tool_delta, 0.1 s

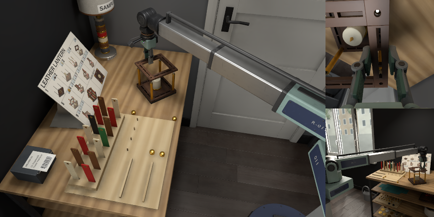R -65 752 1034, 0 100 0, -53 0 85, 27. Base. Camera 917, 1 74 68, 100 -1 0

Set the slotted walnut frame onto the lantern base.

R500500502500500500489 B500500500
